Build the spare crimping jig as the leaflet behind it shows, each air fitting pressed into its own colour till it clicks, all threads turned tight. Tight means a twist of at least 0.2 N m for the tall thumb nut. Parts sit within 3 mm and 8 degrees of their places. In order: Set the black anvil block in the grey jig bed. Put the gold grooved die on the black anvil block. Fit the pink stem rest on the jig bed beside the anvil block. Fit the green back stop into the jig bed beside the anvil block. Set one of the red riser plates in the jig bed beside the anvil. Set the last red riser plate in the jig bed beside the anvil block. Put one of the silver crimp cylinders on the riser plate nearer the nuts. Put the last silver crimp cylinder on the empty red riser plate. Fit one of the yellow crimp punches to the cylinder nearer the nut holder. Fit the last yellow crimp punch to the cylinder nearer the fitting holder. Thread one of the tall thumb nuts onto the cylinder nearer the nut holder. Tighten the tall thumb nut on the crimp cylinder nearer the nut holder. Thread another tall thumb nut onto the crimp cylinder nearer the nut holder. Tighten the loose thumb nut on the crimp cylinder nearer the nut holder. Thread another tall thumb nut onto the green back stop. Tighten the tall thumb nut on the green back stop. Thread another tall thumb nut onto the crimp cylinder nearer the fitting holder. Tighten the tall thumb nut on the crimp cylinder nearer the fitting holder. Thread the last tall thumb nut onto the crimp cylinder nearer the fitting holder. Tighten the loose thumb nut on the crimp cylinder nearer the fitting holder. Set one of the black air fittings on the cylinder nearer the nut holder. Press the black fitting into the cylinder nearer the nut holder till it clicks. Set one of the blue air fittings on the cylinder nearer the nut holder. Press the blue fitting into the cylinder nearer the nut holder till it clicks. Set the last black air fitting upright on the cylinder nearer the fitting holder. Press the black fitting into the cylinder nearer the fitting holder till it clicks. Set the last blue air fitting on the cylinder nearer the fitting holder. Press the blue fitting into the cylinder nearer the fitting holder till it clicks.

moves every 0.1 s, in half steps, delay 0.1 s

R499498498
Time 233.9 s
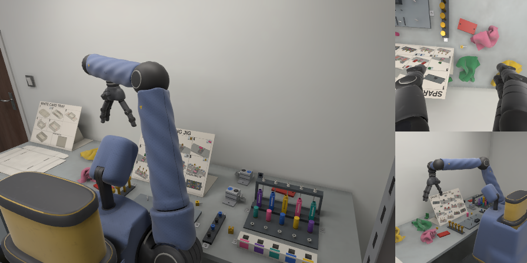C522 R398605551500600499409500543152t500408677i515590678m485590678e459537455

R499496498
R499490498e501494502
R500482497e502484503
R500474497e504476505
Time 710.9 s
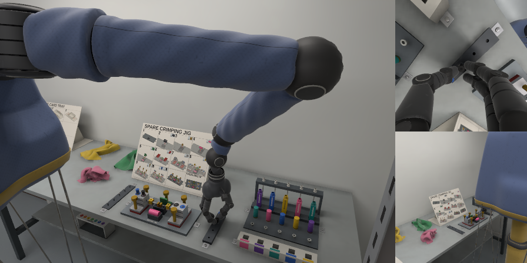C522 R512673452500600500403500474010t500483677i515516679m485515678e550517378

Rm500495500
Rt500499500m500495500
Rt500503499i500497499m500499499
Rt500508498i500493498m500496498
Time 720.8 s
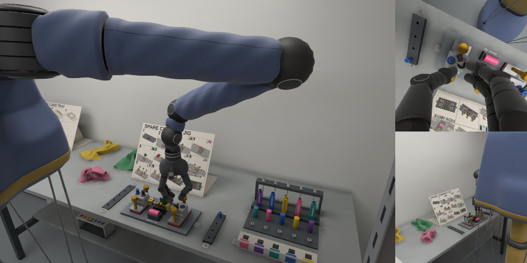C522 R472655461500600499400500509015t500481676i515518678m485518678e549518405

R467494500496500475500e476530604
R457504500497498470500e462542640
R460506500498498471500e452528651
R472504499499500478500e455518618
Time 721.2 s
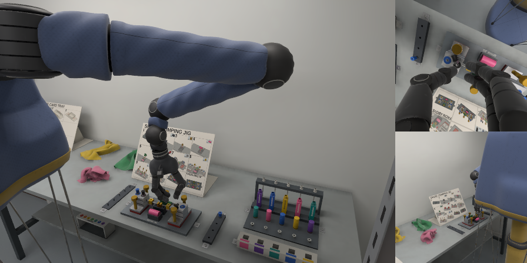C522 R467654461516599498402516508015t500480676i515518678m485518678e544522424

R485504497499500488500e476520551
R494508495e494524499
R499514496
R499516498
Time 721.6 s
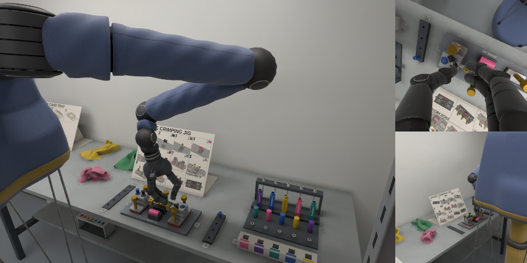C522 R465656460523597497403523508015t500480676i515518678m485518678e538526439

R496516501
R494512502
hold
R497496500
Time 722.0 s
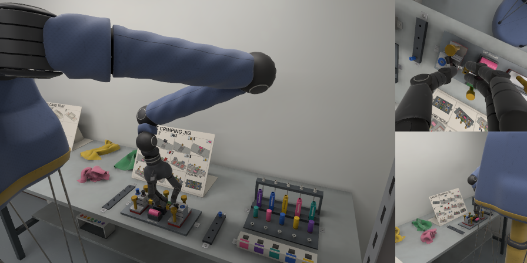C522 R465659461523597497403524508015t500480676i515518678m485518678e538529439

R499486498
R502476499501500502500
R508470501500500507500
R518472501501500514500
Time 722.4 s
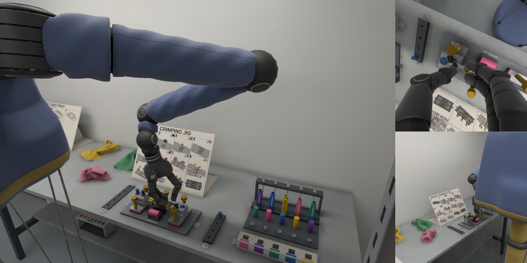C522 R465656461522597497403522508015t500480676i515518678m485518678e539528438

R527482499501500522500
R531490501502502526500
R530496502502502526500
R522502503503500520500
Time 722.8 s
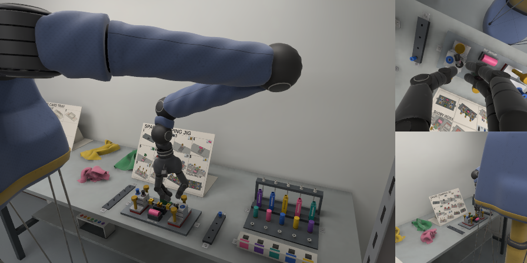C522 R471653461507600498401507509015t500480676i515518678m485518678e546522415

R510512503
R501518502
R497520500501500502500
R497518500
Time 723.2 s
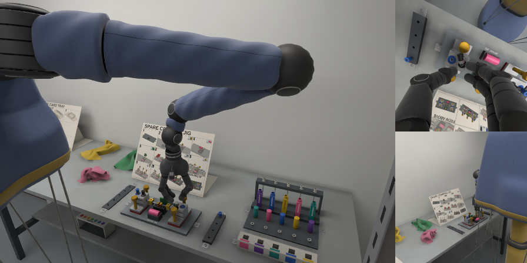C522 R473656462500600499400500509015t500480676i515518678m485518678e548522404

R499510498
hold
R496498498
hold
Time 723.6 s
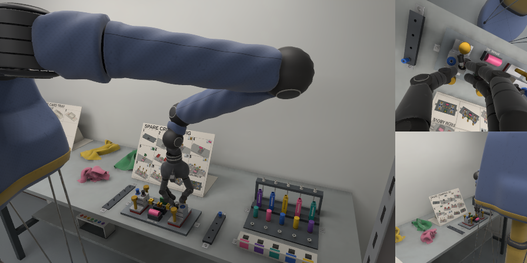C522 R473659462499600499400499509015t500480676i515518678m485518678e548523403

hold
hold
Rt500504500i500495500m500496500
hold
Rt500504500i500495500m500495500
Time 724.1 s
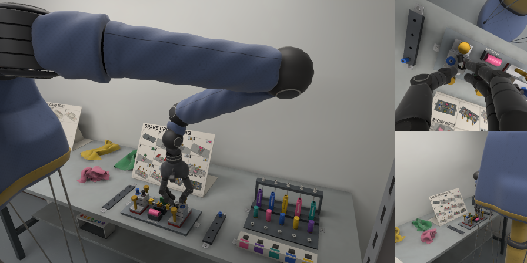C522 R473659462499600499400499509014t500481676i515518678m485518678e548523403

Rt500504500i500494500m500495500
Rt500504500i500494500m500495500
Rt500504500i500494500m500495500
Rt500504500m500495500
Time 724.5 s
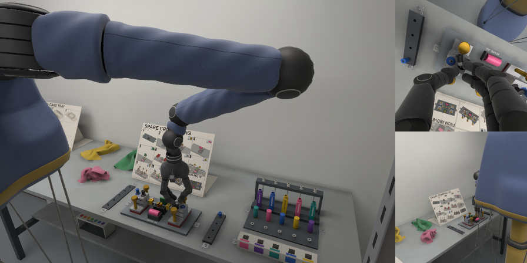C522 R473659462499600499400499509003t500486676i515511678m485512678e548523403

Rt500504500
Rt500507497i500493497m500494498
R497494500t500510495i500490495m500492496
Rt500505497i500494497m500496498
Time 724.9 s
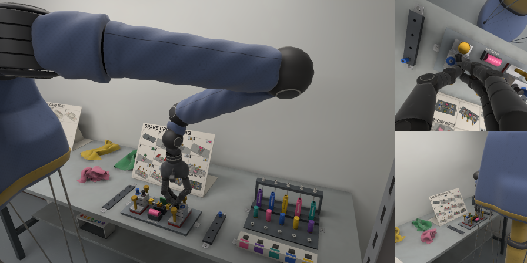C522 R473659462499600499400499509000t500491676i515507678m485507678e548523403

R497494500i500495499m500497499
Rt500505499i500496499m500496499
Rt500506498i500495498
R499496498i500495497m500495498
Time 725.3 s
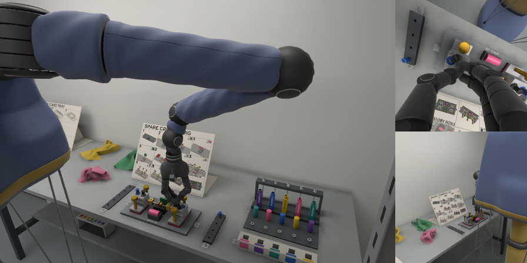C522 R473658462499600499400499509000t500493675i515504677m485505677e548523403

Rt500507497
Rt500508496i500494497m500494497
Rt500509496i500493497m500493497
Ri500492497
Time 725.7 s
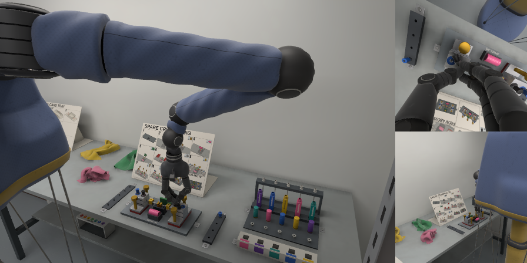C522 R473658462499600499400499509000t500493675i515504677m485505677e548523402

R497492500t500504499i500496499m500497499
R497482500t500499500i500500501m500501500e500486497
R497480500t500499500i500501500
hold
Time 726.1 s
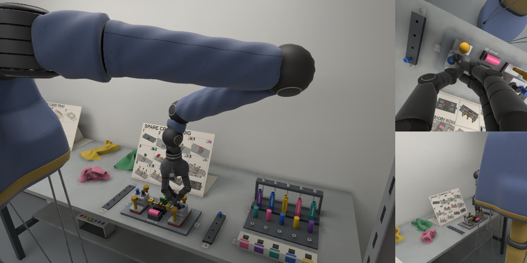C522 R473656462499600499400499509000t500493676i515505678m485506677e549522403

Rt500501500i500499499m500499500
R497496500
hold
hold
hold
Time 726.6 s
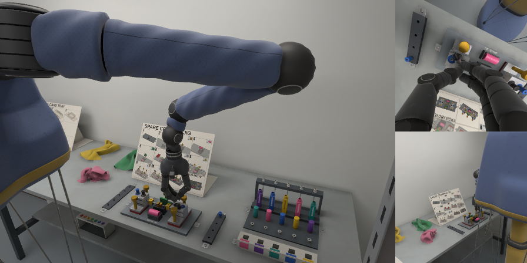C522 R473655462499600499400499509000t500492676i515506678m485506678e549521403

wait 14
R496500498
R498502497
R499502498
R499502498
R497506500
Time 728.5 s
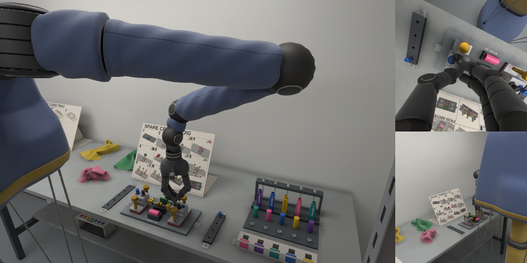C522 R473656462499600499400499509000t500492676i515506678m485506678e549521403

R497508500
R497508500
R497506500
hold
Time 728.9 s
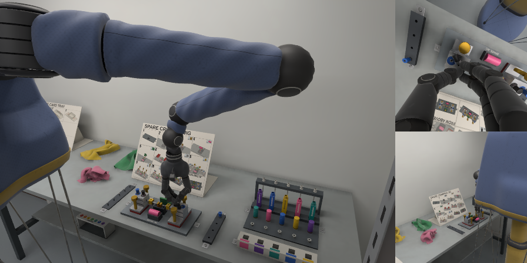C522 R473658462499600499400499509000t500492676i515506678m485506678e548522403

R496500498
Ri500497500
Ri500499500
Rt500510495i500490496m500492496
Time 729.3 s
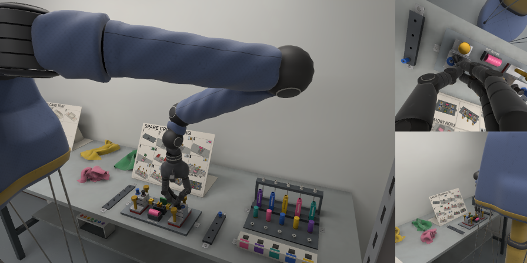C522 R473659462499600499400499509000t500492676i515505678m485506678e548523403

R497498500t500506497i500494497m500495498
Rt500503499i500496499m500497499
Rt500499500i500501500m500502500
R497496500t500492501i500509501m500508501
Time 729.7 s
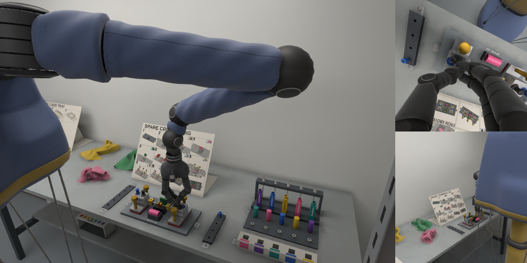C522 R473659462499600499400499509000t500493675i515504677m485505677e548523403

Rt500488501i500513500m500513501
Rt500488501i500513500
hold
Rt500497500
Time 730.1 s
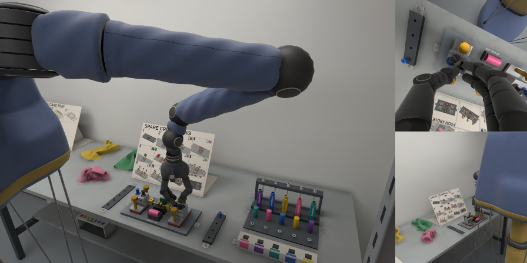C522 R473659462499600499400499509009t500483676i515515678m485515678e548523403

hold
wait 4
R497494500
R497482500
R496472498
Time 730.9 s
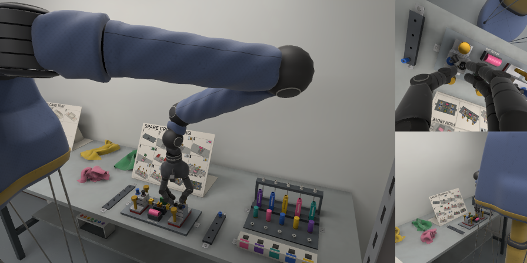C522 R473658462499600499400499509016t500480676i515519678m485518678e548523403

R493468498499500496500
R488472497498500491500
R472486499498500481500
R460500498496500472500
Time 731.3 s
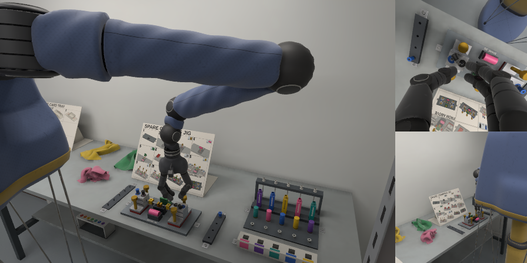C522 R472653461502600499400502509016t500480676i515519678m485518678e548521405

R456504499497498470500e461538646
R463504498498498474500
R478506497498500484500e467516586
R490508497e485498542
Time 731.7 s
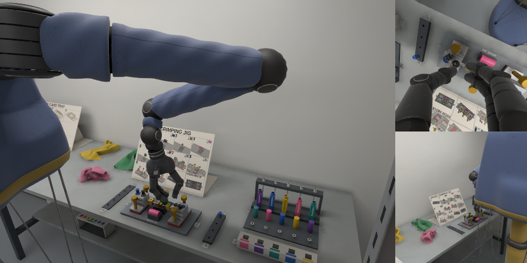C522 R465653461520598498402520508016t500480676i515519678m485518678e541527432

R498514497e492492519
R498520497e498496507
R497520500e496494508
R497518500e496496505
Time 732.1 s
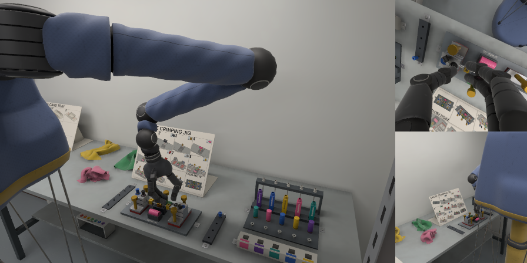C522 R465657461523597497403523508016t500480676i515519678m485518678e538526440

R496510501e500496500
R496500498
R496486498
R499476498
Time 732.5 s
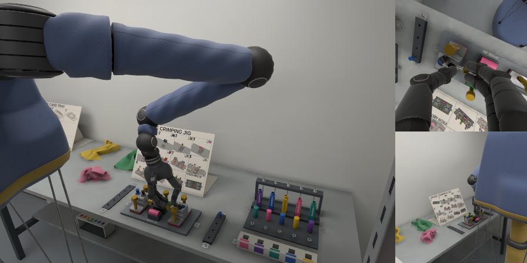C522 R465660461523597497403523508016t500480676i515519678m485518678e537526443

R506468501501500504500
R514466502501500512500e538480405
R524474502502500519500e551482360
R530486500502500526500
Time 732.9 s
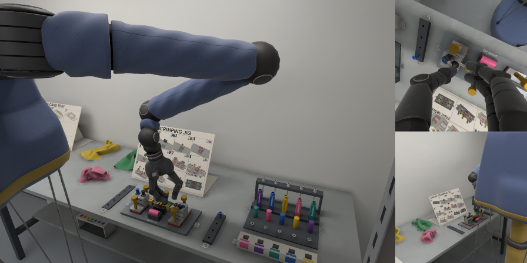C522 R466654461520598497402520508016t500480676i515519678m485518678e541522434

R531494501502500526500
R527500502503500523500
R516508505502500516500
R505516504
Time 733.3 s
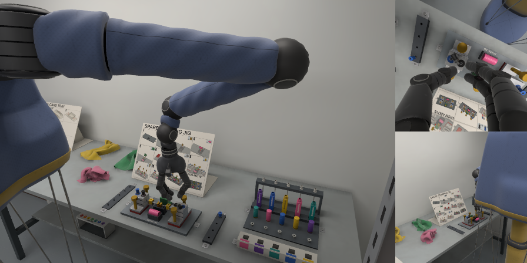C522 R472653462502600498400502508016t500480676i515519678m485518678e548519408

R498520501
R496520498
R498514497
R499506498
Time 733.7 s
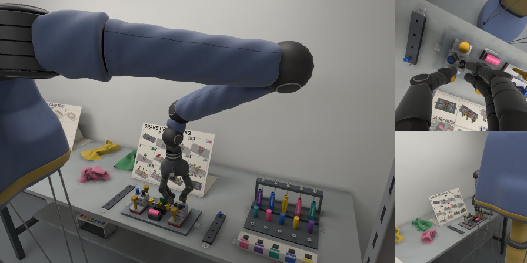C522 R473657462499600498400499509016t500480676i515519678m485518678e549521405

hold
hold
hold
Rt500505500i500496500m500494500
hold
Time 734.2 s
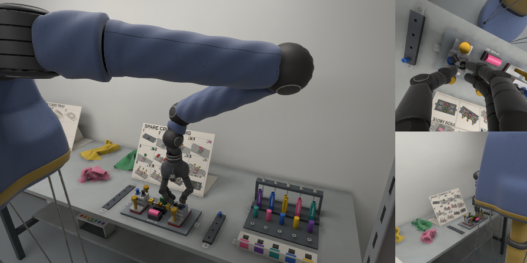C522 R473658462499600499400499509016t500480676i515519678m485518678e549521404

Ri500496500
Rt500505500i500496500m500494499
Rt500505500i500496500m500494499
Ri500496500m500495500
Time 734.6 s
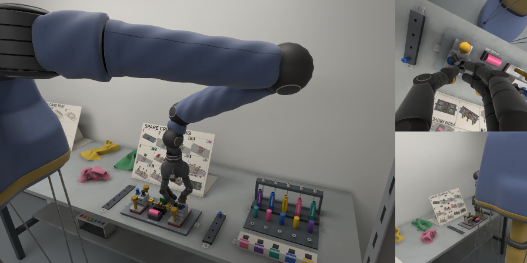C522 R473658462499600499400499509006t500485676i515514678m485512678e549521404

Rt500505500i500496500
Ri500496500m500498500
R496496498i500496500
R496494498t500508496i500494497m500493497
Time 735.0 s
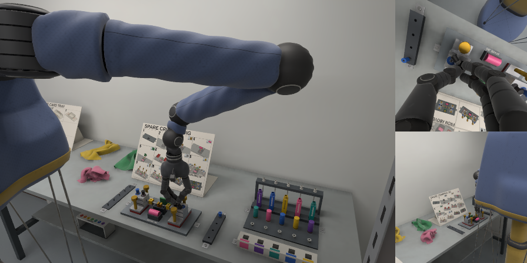C522 R473658462499600499400499509000t500491677i515510678m485507678e549521404

R497492500t500519489i500485493m500484492
Rt500529482i500478488m500476487
R497494500t500524486i500482491m500480490
R497496500t500517490i500488494m500485493
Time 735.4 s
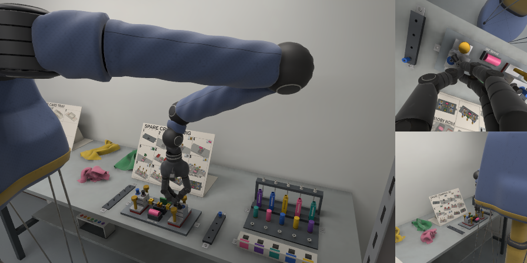C522 R473658462499600499400499509000t500496674i515505676m485504676e549521404

Rt500511494i500492497m500490496
Rt500505497i500497499m500495498
Rt500500499i500502501m500499500
R496496498t500497501i500504502m500502501
R495492494i500504501
R495490494502502499500t500498500
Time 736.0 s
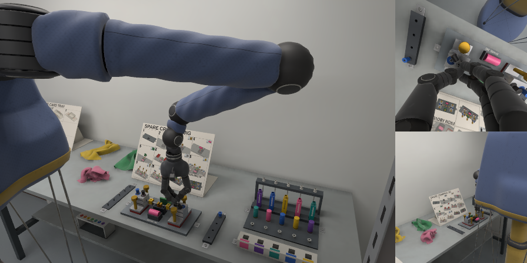C522 R473657462499600499400499509000t500494675i515506677m485505677e549521404

Rt500499500i500501500m500501500
hold
hold
Rt500512494i500490495m500491495
Rt500524486i500480490m500481490
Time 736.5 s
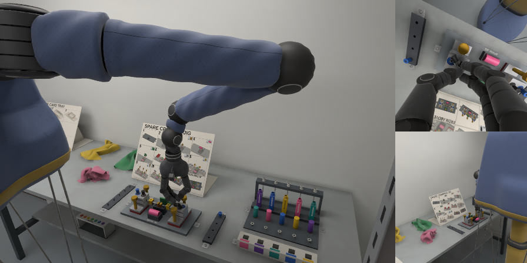C522 R472656461500600500400500509000t500492675i515509677m485506678e549521403

Rt500527482i500477488m500477487
Rt500520488i500484492m500483491
Rt500514492i500489495m500488494
Rt500508496i500494498m500493497
Rt500502498i500499499m500497499
Rt500497501i500503501m500502501
Rt500495501i500505501m500504501
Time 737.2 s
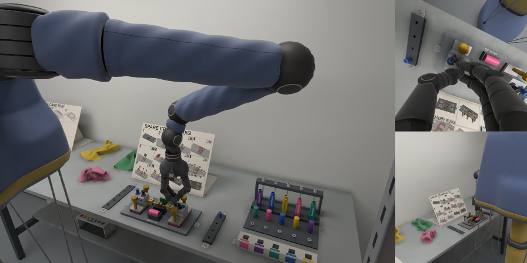C522 R472657461500600499400500509000t500495673i515505676m485504676e549521403

hold
Ri500503501m500503501
Rt500505498i500496499m500496499
Rt500519491i500485494m500485493
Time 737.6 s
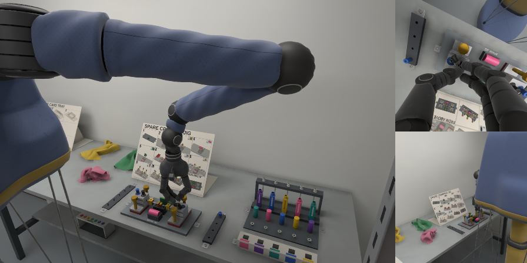C522 R472657461500600499400500509000t500491674i515509677m485508677e549521403

Rt500496502i500501501m500501501
Rt500494503
Rt500493502i500503501m500502501
Rt500497501
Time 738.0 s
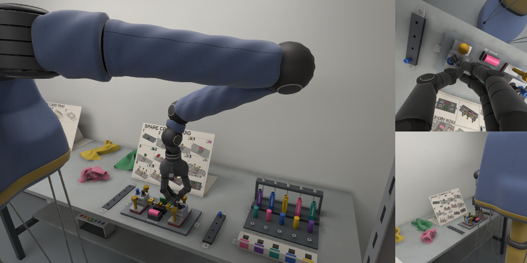C522 R472657461499600499400500509000t500492675i515508677m485507678e549521403

Rt500512494i500490496m500490495
Rt500525486i500480490m500480489
Rt500530481i500475487m500475486
Rt500522487i500482491m500481490
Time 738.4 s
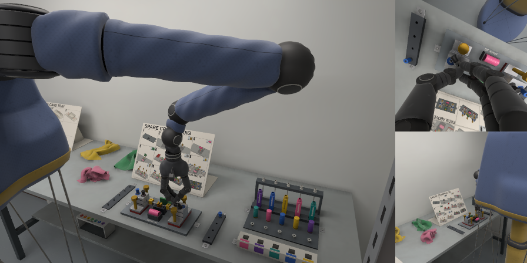C522 R472657461500600499400500509000t500494673i515504676m485504676e549521403

Rt500515491i500488494m500486493
R497496502t500510494i500493496m500491496
R497498502t500504497i500497498m500496498
R497502500t500499500i500502500m500501500
R497506500t500494502i500506502m500505502
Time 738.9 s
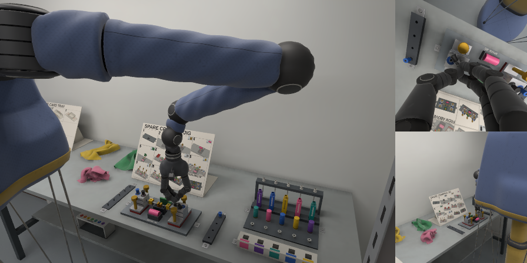C522 R472656462499600499400500509000t500494673i515504675m485503676e549521404

R497506500t500493502
R497506500t500494502
R498506497t500503499i500498500m500497499
R498504497t500518491i500486494m500485493
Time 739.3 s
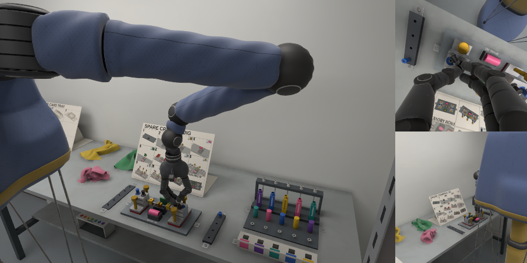C522 R472658462499600499400500509000t500488674i515509677m485507678e549522404

Rt500530483i500476488m500476487
R497500500t500527483i500478488m500477487
hold
Rt500524485i500480489
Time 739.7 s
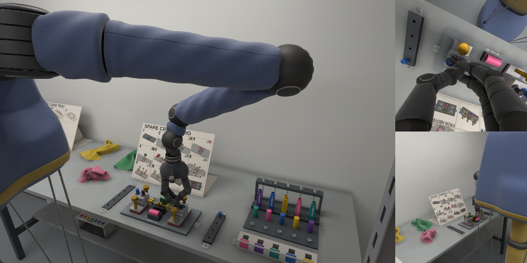C522 R472659461499600499400500509000t500496672i515503675m485503676e548522404

Rt500521487i500482490m500481489
Rt500518490i500485492m500483491
Rt500516491i500486493m500484492
R497496500t500510495i500492496m500491495
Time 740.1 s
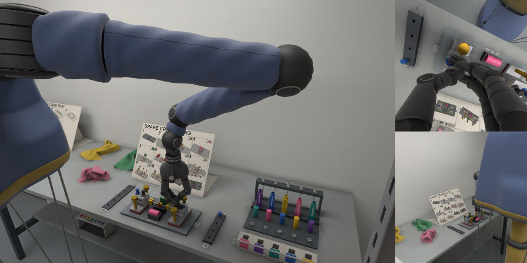C522 R472659461500600499400500509000t500496672i515503675m485503676e548522404

Rt500496501i500505500m500505500
Rt500486504i500514502m500514502
Rt500484504i500514502m500515502
Rt500487504i500511503m500511502
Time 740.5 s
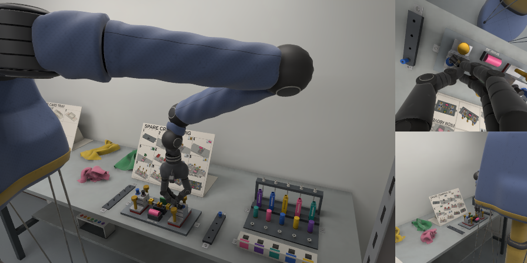C522 R472659462500600499400500509000t500493673i515508675m485507676e548522404

hold
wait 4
R497496500
R497494500
R497482500e500486497
